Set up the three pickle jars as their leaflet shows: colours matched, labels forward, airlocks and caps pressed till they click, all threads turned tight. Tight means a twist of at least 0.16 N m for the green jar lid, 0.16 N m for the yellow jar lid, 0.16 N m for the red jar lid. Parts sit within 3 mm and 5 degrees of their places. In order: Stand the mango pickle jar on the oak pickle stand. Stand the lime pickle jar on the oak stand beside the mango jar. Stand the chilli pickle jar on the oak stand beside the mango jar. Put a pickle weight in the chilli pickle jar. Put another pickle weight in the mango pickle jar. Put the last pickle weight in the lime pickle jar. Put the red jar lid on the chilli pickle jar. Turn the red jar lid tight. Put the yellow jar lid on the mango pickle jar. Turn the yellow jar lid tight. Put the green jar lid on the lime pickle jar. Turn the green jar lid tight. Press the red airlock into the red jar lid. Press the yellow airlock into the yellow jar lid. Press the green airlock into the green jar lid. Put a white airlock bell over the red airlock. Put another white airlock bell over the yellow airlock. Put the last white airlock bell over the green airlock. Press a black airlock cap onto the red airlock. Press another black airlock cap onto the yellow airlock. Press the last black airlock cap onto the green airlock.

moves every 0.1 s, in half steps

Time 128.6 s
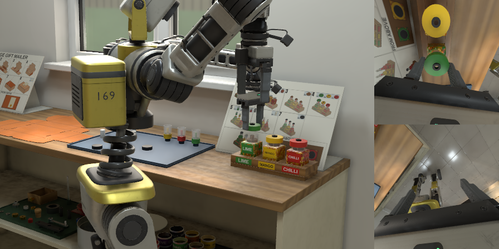C513 R538566608500600500537500407110e525503537 L553613721500600500424500435055e486550747

L500524500
L500516500
hold
L500502500
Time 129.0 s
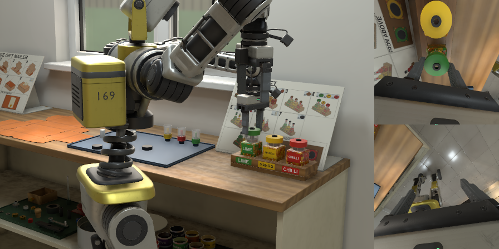C513 R538566608500600500537500407110e525503537 L553616721500600500424500435055e486552747

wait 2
L500500500500502500500
L500502500500506500500
L500504500500512500500
L500502500500520500500
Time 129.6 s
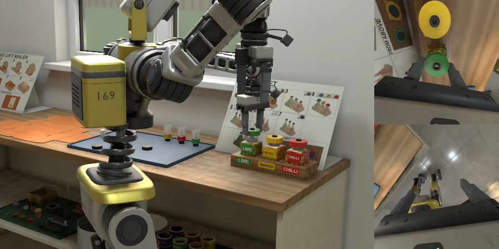C513 R538566608500600500537500407110e525503537 L553616721500600500421500438055e487552747

L500502500500534500500
L500502500500550500500
L500504500500568500500
L500502500500582500500
